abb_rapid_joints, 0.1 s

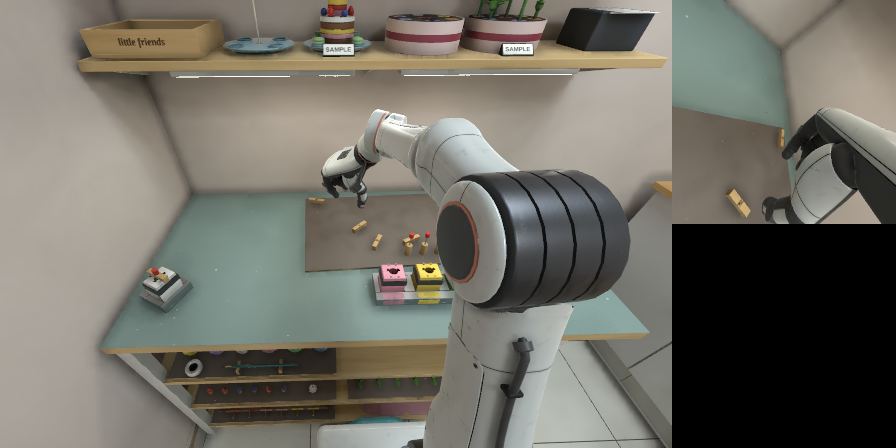R joints -4 13 95 15 44 -83, 709 96 124, 25 -21 -94, 60 80 -2, 44, tips 21 22 177, 21 111 178, 9 62 105, -14 57 94, -30 55 84. Torso joints 326. Base. Camera 26 154 621, 75 -3 -66, -3 -100 0
MoveAbsJ [-3.6,13.2,94.9,15.0,44.0,-83.4], vmax, fine, tool0;
g_MoveTo 43.6;
Set_thumb [21.1,21.6,176.6];
Set_index [21.1,111.0,178.0];
Set_middle [9.2,62.0,104.9];
Set_ring [-14.0,57.0,93.7];
Set_little [-30.2,55.2,84.5];
Set_torso [326.3];
Set_base [0.0,0.0,0.0];

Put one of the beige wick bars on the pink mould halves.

MoveAbsJ [-5.7,20.0,89.1,22.1,41.5,-95.9], vmax, fine, tool0;
g_MoveTo 43.7;
Set_thumb [21.0,21.5,176.6];
Set_index [21.1,111.2,178.0];
Set_middle [9.2,61.9,104.6];
Set_ring [-14.1,56.7,93.5];
Set_little [-30.5,56.0,83.8];
Set_base [-0.2,0.1,0.0];
